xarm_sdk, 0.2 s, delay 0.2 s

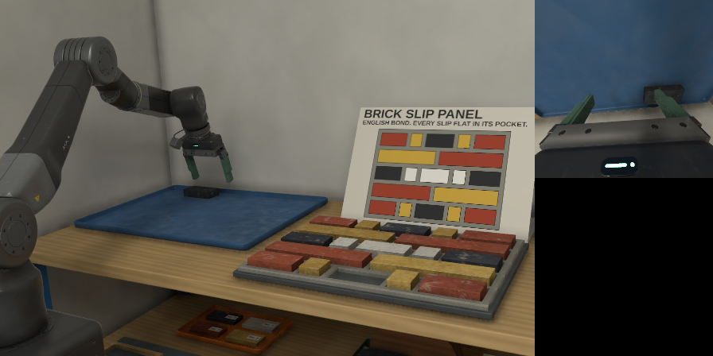R 808 79 88, 29 -2 -96, 5 100 -1, 110. Base. Camera -540 -918 440, 83 51 -22, 51 -86 -6
arm.set_servo_cartesian([807.9, 79.2, 87.5, -179.7, 17.0, 177.3])
arm.set_gripper_position(847)
base.move(0.0, 0.0, 0.0)

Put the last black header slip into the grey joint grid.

arm.set_servo_cartesian([854.1, 157.8, 75.1, -179.9, 17.2, 177.3])
